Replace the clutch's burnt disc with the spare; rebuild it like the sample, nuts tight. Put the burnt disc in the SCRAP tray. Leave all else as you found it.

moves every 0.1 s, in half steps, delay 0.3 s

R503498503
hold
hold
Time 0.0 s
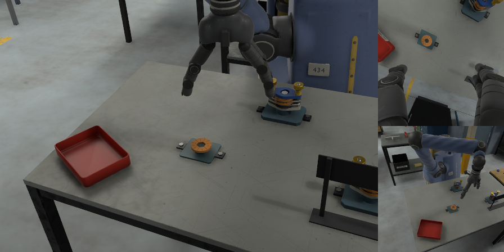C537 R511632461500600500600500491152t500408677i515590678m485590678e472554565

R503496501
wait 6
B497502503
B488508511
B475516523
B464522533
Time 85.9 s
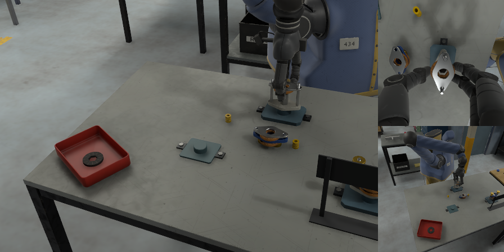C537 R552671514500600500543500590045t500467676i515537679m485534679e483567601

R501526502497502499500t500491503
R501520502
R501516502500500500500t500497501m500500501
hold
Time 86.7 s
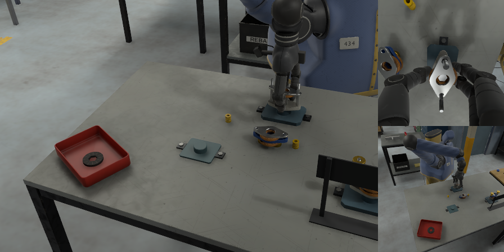C537 R552679514501600501543499590038t500467677i515531678m485524674e480571598

R501496502m500536504
R502494506m500531503
Rm500503500
R501492504m500492500
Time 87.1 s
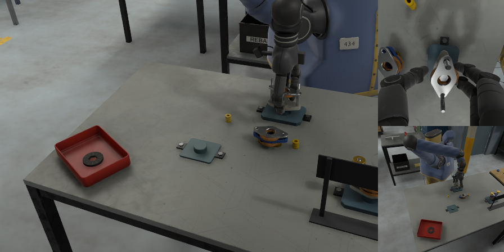C537 R552679514501600501543499590058t500456677i515542678m485531675e480571598

R501490502m500490500
R503482503m500494500
R503474503
R501468504
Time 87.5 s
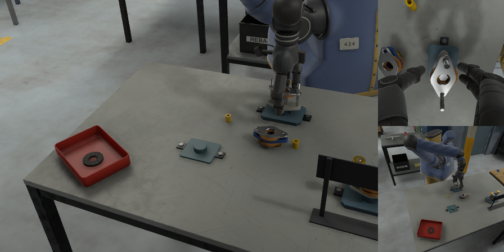C537 R552678514500600500543500590076t500452677i515547678m485554678e481570598

R501468502
R503480501
R503492501
hold
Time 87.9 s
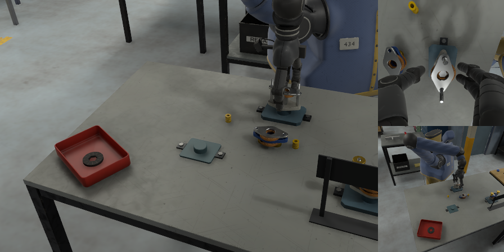C537 R552673514500600500543500590074t500451677i515547678m485548678e482568602

hold
R504500505493504509500t500501499i500499500
R505500507488510518500t500504499i500496500m500497500
R507500508487512520500t500501499i500498499m500497499
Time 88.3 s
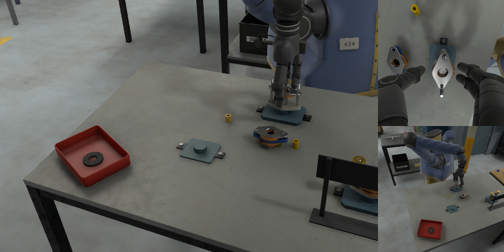C537 R552671514500600500543500590074t500451677i515547678m485548678e483567602

R507502506487510516500t500504500i500496499m500497500e513492489
R504500505491506510500t500499499i500501499m500499499e495506487
Rm500500499
hold
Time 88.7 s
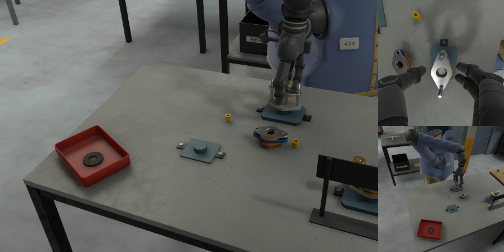C537 R552672515489599493548512587069t500454676i515545677m485546678e488563602

hold
hold
hold
R501498502t500507501i500495501m500495501
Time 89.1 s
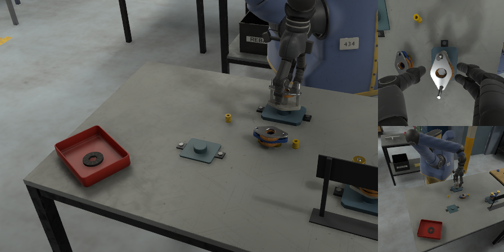C537 R552672515486599490549515586070t500453675i515546677m485545677e488563601

hold
Rt500507501i500495501m500495501
Rt500507501i500494501m500494501
Rt500508501i500494501m500494501
Ri500494500m500494500
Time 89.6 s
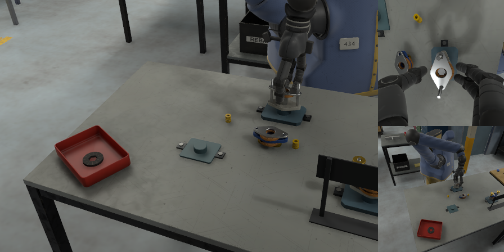C537 R552672515486599491549515586060t500459676i515542678m485541678e488563601

Rt500505500i500493500m500493500
Rt500507498i500492499m500492499
Rt500510498i500492499m500492499
Rt500512497i500491499m500491499
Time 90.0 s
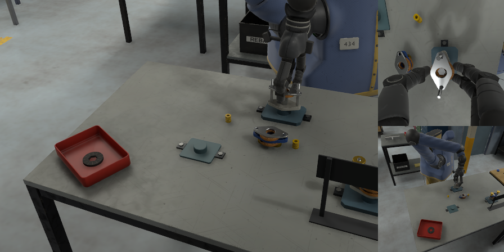C537 R552672515486599491549515586049t500465677i515537678m485536678e488563601

Rt500514496i500490498m500490498
Rt500514496
R501498502500498500500t500514496
R501496502503496497500
R500496500507496491500
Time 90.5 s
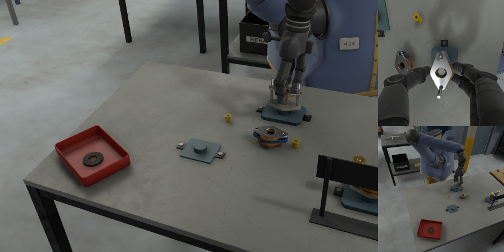C537 R552672515486599491549515586046t500466677i515535679m485534679e488563601

R500496500510494487500
R498496501509492486500
R500496500508492488500
R500496500508494488500
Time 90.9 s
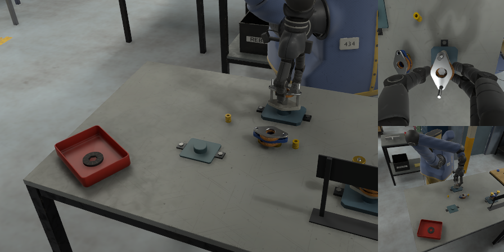C537 R552672515491599494547510587046t500466677i515535679m485534679e485566600

hold
R501496502501498497500
hold
hold
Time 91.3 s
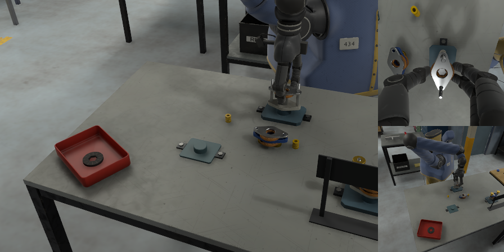C537 R552672514500600500543500590046t500466677i515535679m485534679e480570600

hold
hold
R503504501
R503512501
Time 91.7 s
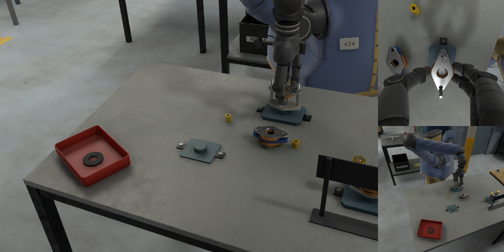C537 R552672514500600500543500590046t500466677i515535679m485534679e480570600

R501518504
R501520504
R503522501
R503520501
R501516504
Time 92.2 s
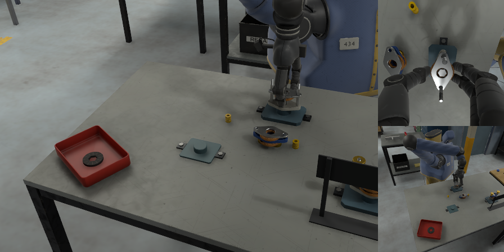C537 R552675514500600500543500590046t500466677i515535679m485534679e480571599

R501512504
hold
hold
hold
